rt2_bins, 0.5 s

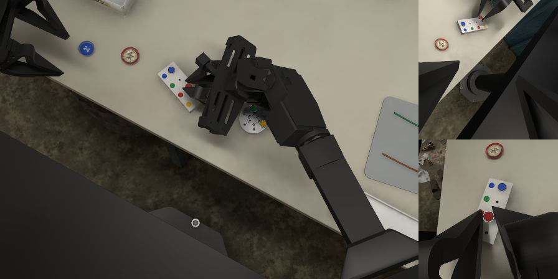R 392 73 45, -11 64 -76, 99 17 0, 12. L 310 239 179, 5 -65 -76, -81 -47 35, 66. Camera 183 -75 852, 17 10 -98, 48 -88 0

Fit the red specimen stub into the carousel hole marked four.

0 129 79 135 130 126 134 217 128 128 128 128 128 128 0
